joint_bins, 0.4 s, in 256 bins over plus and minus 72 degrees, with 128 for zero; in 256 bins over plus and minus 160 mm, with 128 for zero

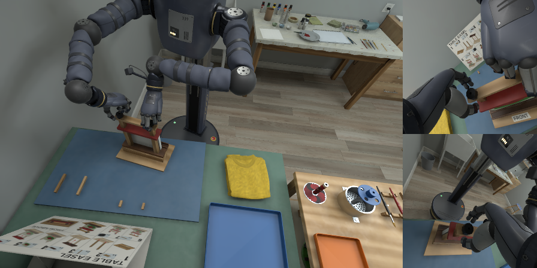R joints 85 8 -93 49 118 -107 -125, 539 -59 295, 0 0 -100, -98 18 0, 44, tips 15 18 124, 24 76 125, 6 76 125, -10 40 66, -21 39 60. L joints 84 29 -94 114 46 -94 102, 515 79 294, 0 0 -100, -96 -29 0, 44, tips 15 -17 124, 24 -76 125, 7 -76 125, -10 -40 66, -21 -39 59. Torso joints 786. Base. Camera 920 458 922, -57 -22 -80, -43 90 6

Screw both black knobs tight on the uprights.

128 128 128 128 128 128 128 70 128 138 129 128 120 128 128 118 128 128 128 128 128 128 128 128 127 128 127 128 128 128 70 128 118 128 128 138 128 128 138 128 128 128 128 128 128 128 128 128 128 128
